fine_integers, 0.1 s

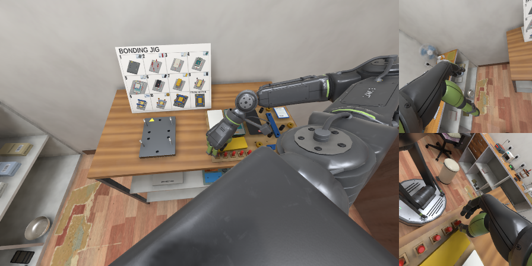R 241 -257 65, -1 0 -100, -2 100 0, 19, tips 15 30 125, 24 64 125, 6 64 125, -10 40 66, -21 39 59. L 402 369 477, 0 0 -100, -100 0 0, 96, tips 15 12 123, 21 -106 124, 4 -106 125, -13 -107 122, -28 -104 102. Base. Head -37 56. Camera 78 -42 582, 45 -33 -83, -60 -80 0
24115,-25716,6539,236,-31326,51,1869,1496,3002,12491,2364,6350,12498,594,6391,12497,-987,4034,6629,-2089,3906,5938,40166,36906,47749,22205,-22200,-25,9600,1507,1199,12309,2108,-10564,12424,399,-10618,12530,-1253,-10690,12154,-2812,-10439,10221,0,0,0,-6375,9814

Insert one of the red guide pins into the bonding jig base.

24066,-25755,6252,210,-31329,66,1952,1509,2995,12503,2364,6383,12505,592,6414,12499,-994,4045,6656,-2090,3906,6004,40158,36898,47747,22209,-22195,-25,9600,1507,1199,12309,2108,-10564,12424,399,-10618,12530,-1253,-10690,12154,-2812,-10438,10221,-3,2,-3,-6372,9813
